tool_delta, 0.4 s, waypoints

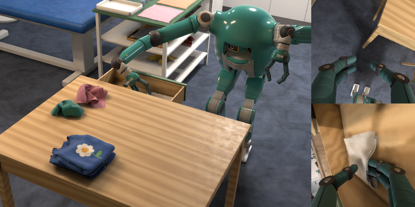R -17 1281 2049, 70 62 -35, -55 79 29, 22, tips 0 -20 145, 12 18 146, -12 19 147. L 609 1058 1851, -19 91 -37, -98 -14 15, 30, tips 0 24 145, 12 -23 147, -12 -23 147. Base. Camera 1978, 1 55 84, 100 -2 0

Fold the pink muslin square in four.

R500505494498501500501t500500500i500501500m500501500 L500500500500500500501t500501500i500499500m500500500
